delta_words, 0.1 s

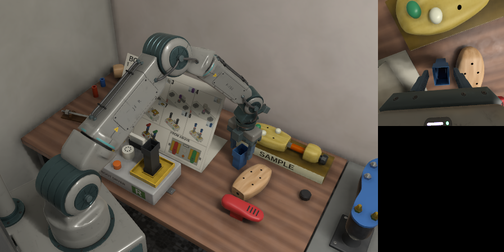R 186 983 935, -1 100 0, 68 1 -73, 62. Base. Camera 1059, 0 68 73, 100 -1 0

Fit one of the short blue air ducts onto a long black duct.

R down 11 tipaway 0 B500500500
